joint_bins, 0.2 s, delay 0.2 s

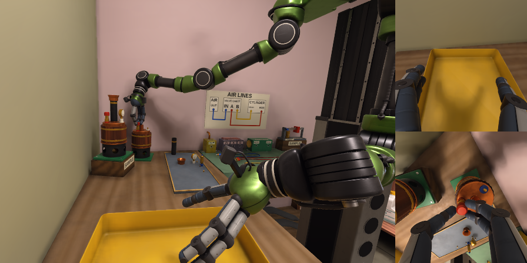R joints 32 55 39 40 -96 89, 687 -516 209, -1 -1 -100, -46 -89 1, 14, tips 0 -17 146, 12 16 147, -12 14 147. L joints 25 -6 106 61 -85 38, 565 267 150, 81 -12 -58, -16 -99 -3, 126, tips 0 75 145, 12 -74 147, -12 -74 147. Torso joints 738. Base. Camera 640 551 361, -25 -95 -18, -97 25 6

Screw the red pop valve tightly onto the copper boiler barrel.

125 105 172 106 164 209 0 128 134 125 128 123 126 128 123 126 128 128 128 128 128 128 255 128 128 128 128 128 128 128 128 128 128 128 128 128
